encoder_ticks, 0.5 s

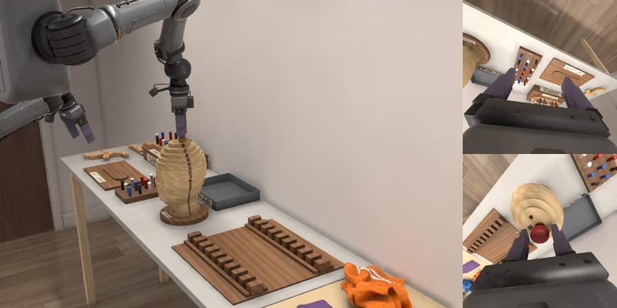R joints 106 5 -131 86 -52 19 -144, 511 -50 302, -1 0 -100, 70 72 -1, 46. L joints -23 1 2 137 33 -94 -33, 337 300 260, 34 0 -94, 0 100 0, 94. Torso joints 610. Base. Camera -686 -1546 818, 66 69 -30, 72 -70 -4
3257,2105,557,3030,1462,2265,409,46,1781,2063,2069,3607,2422,977,1672,94,610,0,0,2048

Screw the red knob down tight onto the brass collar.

3277,2088,525,3038,1498,2279,251,6,1781,2063,2069,3607,2422,977,1673,94,610,0,0,2048
